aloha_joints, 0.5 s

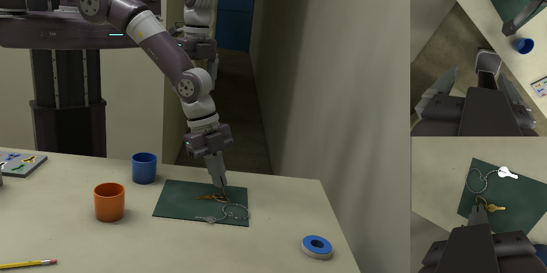R joints -33 89 11 30 1 29 41, 580 151 45, 29 20 -94, -10 -97 -24, 2. L joints 3 19 30 116 0 15 -3, 360 206 207, 0 0 -100, 0 -100 0, 94. Torso joints 895. Camera 1150 -294 431, -77 53 -36, 55 83 7
[0.053, 0.335, 0.532, 2.017, 0.000, 0.257, -0.053, 1.00, -0.577, 1.547, 0.187, 0.532, 0.012, 0.514, 0.709, 0.02, 0.895]

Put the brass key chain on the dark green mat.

[0.053, 0.336, 0.532, 2.016, 0.001, 0.257, -0.054, 1.00, -0.579, 1.618, 0.159, 0.486, 0.015, 0.499, 0.708, 0.04, 0.895]
